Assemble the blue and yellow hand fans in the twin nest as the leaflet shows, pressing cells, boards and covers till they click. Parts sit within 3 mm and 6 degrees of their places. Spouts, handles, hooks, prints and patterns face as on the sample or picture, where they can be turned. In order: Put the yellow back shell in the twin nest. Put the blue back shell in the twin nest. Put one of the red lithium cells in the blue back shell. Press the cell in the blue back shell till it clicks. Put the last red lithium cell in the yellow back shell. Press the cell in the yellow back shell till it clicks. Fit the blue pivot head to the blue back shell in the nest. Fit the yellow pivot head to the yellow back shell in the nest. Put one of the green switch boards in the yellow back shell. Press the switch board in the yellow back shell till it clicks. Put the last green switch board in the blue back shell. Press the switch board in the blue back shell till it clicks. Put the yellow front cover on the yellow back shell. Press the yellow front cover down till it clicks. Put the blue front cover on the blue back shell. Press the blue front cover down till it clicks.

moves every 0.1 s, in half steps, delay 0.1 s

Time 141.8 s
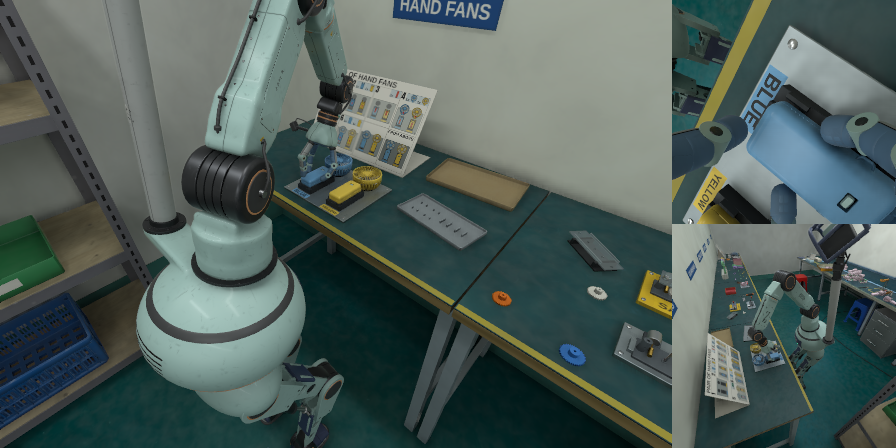C539 R481626474471591470563542566051t500467646i529517647m471516647e481507436

Rt500502500i496498499m504498499
hold
Rt500502500i495498499m505498499
Rt500502499
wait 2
R500498500
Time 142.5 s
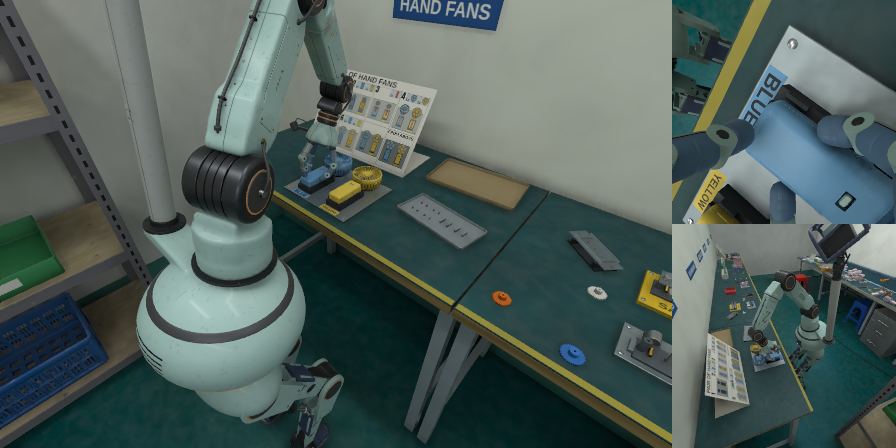C539 R482626474471591470563542566047t500471646i529516647m472515647e481507436

R500496500
R500494500m504499499
hold
hold
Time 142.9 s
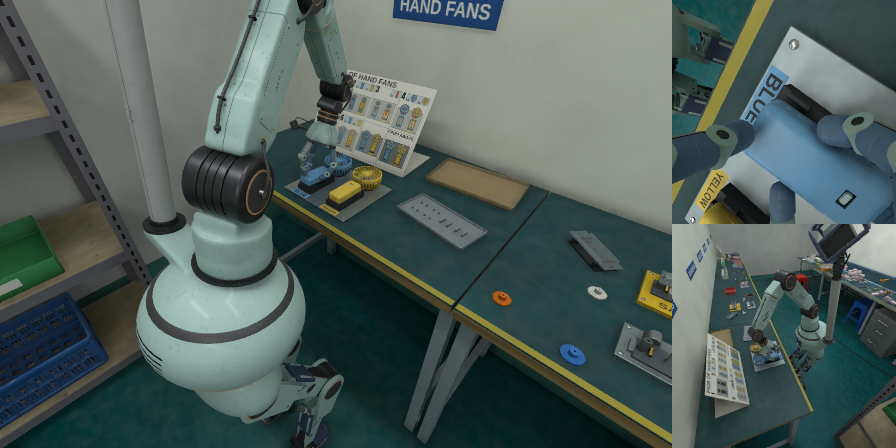C539 R481625474471591470563542566047t500471645i529515647m472515647e481507435

hold
R500504500t500499500i496499499m503499499
Rt500496501i499501500m500501500
R500500500t500493501i503503500m497503500
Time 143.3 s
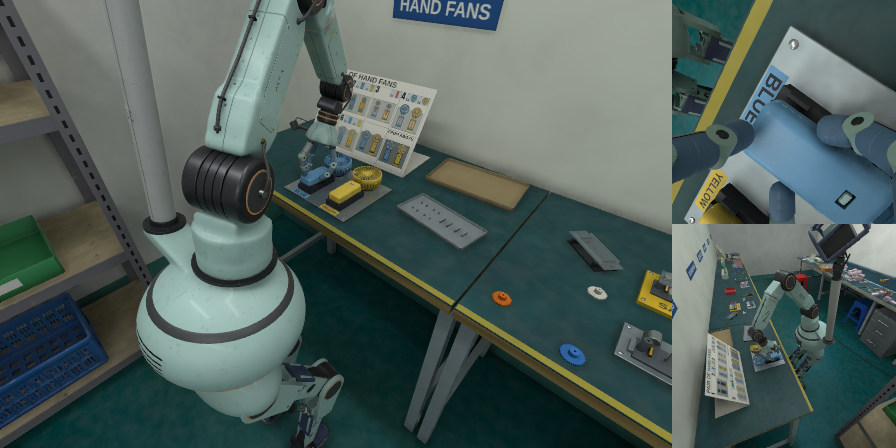C539 R481625474471591470563542566048t500469646i529515647m471515647e481507436

R500492500t500493501i504503500m496504500
R500482500i504503500
R500474500i502501500
R500476502
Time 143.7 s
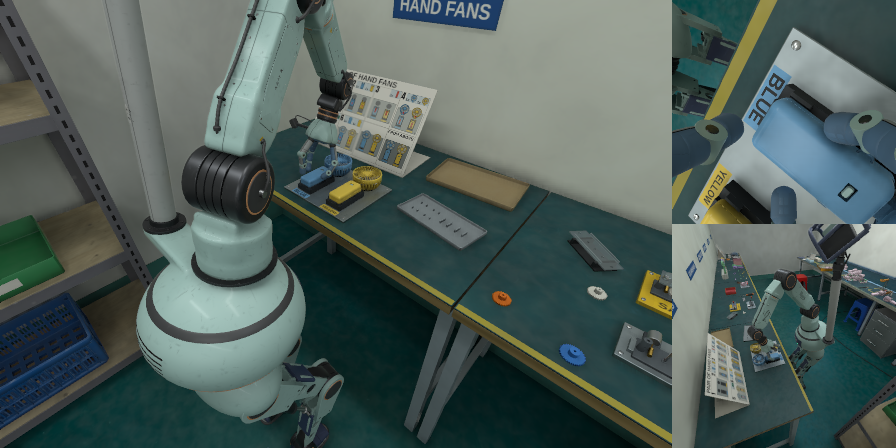C539 R481622474471591470563542566059t500463647i533519647m467519647e480506434

R500484502
R500492500
hold
hold
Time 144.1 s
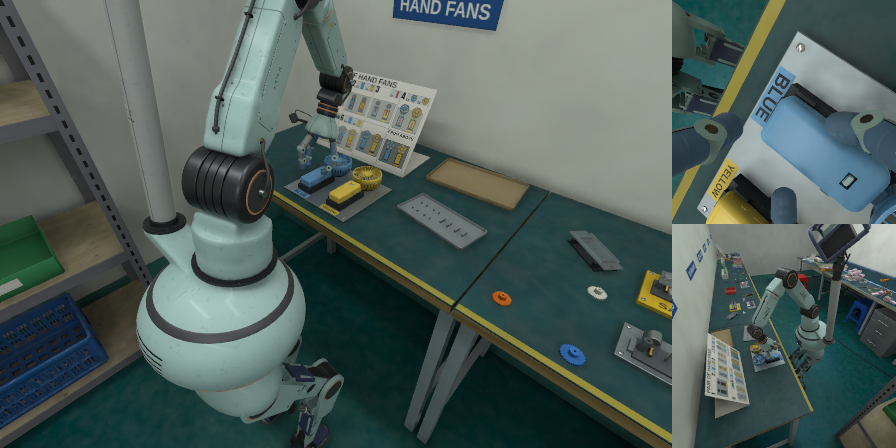C539 R481620474471591470563542566059t500463647i533519647m467519647e480505433

hold
R502490500t500494500i505503500m496503500
R502478500500502500500
R500462500504506502500m496502500
R500450500509512507500
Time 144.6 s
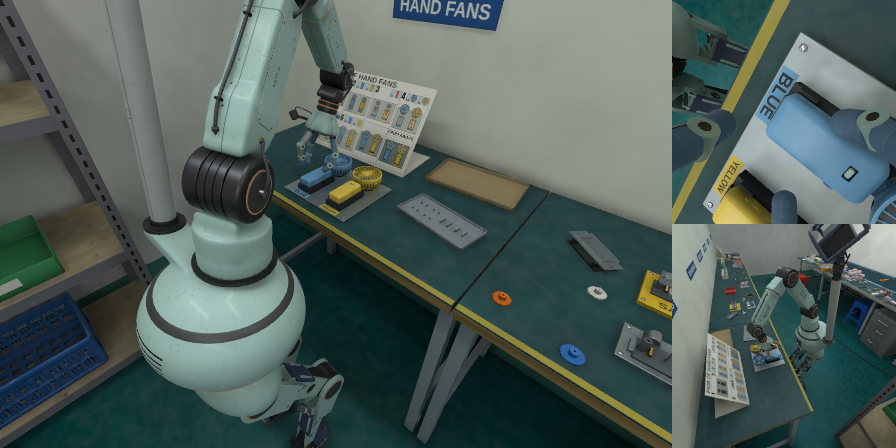C539 R482615474470591472564541565069t500457647i537521647m464521647e479502430

R502444496521526514500
R503442494534544520500
R501442492546556523500
R499444492554562524500
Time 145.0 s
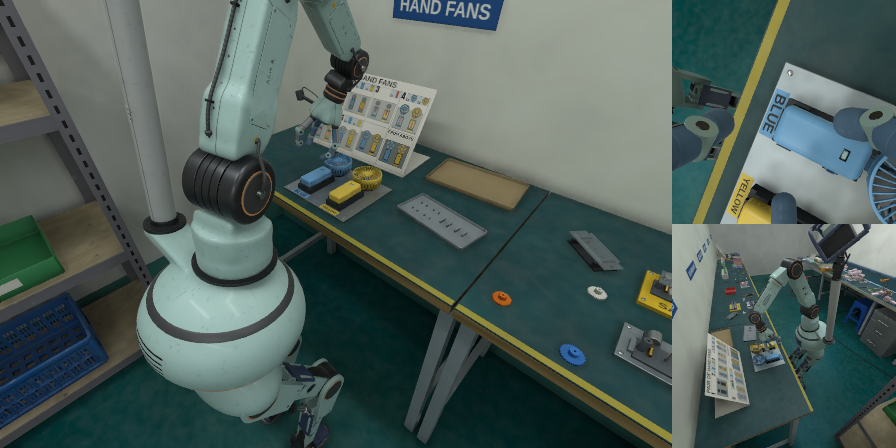C539 R481602474454589505576537554070t500457647i537521647m463521647e478493413

R499444494556564518500
R499448494555560514500
R498460496549552510500
R500476498538542504500
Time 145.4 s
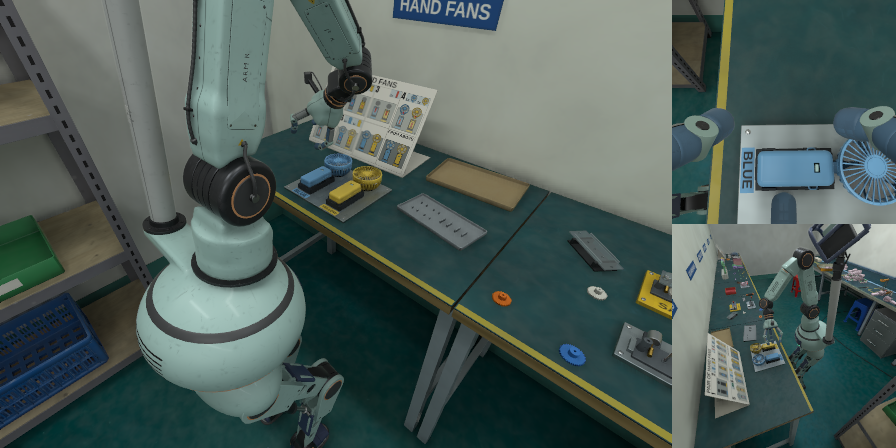C539 R481591474459570558591529530070t500457647i538521647m463521647e468485394

R500488500520524500500
R500496500506508501500
hold
hold
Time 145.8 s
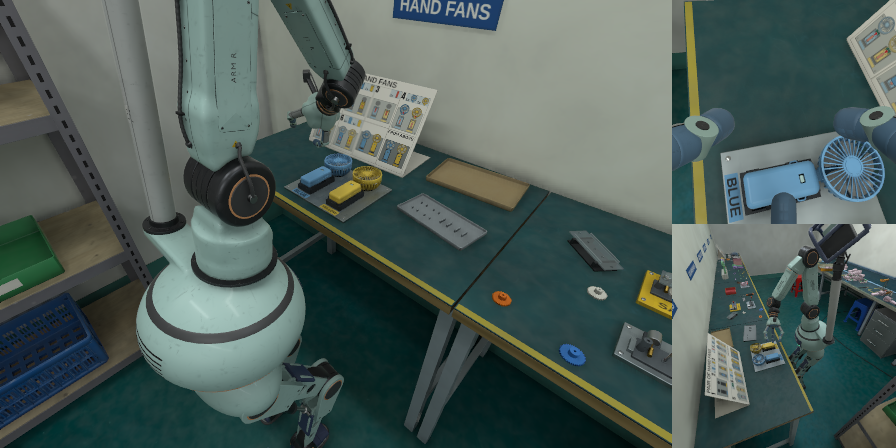C539 R482590474465564568594527522070t500457647i538521647m463521647e465484390

hold
hold
hold
hold
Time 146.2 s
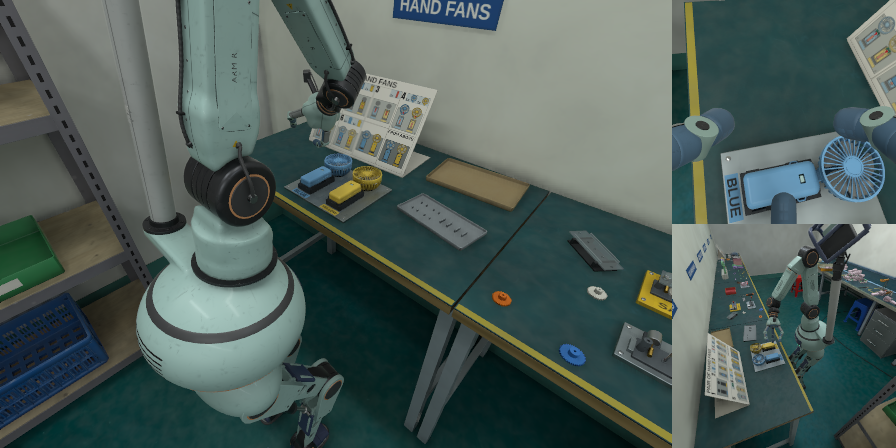C539 R482590474465564568594527522070t500457647i538521647m463521647e465484390

hold
hold
hold
hold
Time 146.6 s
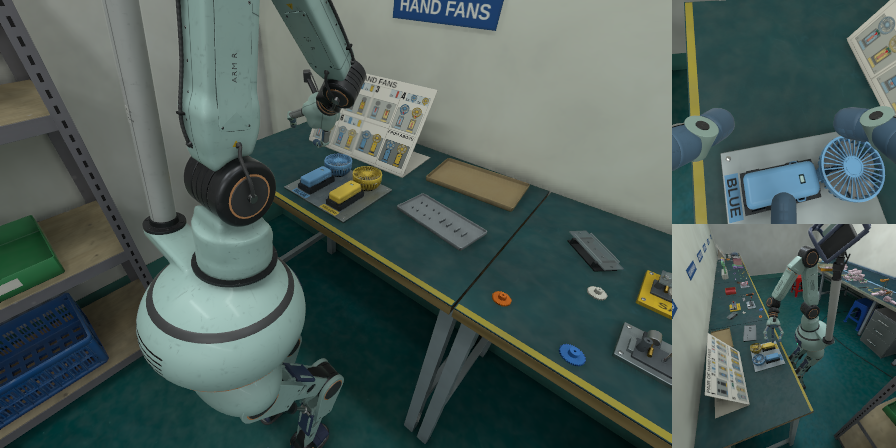C539 R482590474465564568594527522070t500457647i538521647m463521647e465484390

done
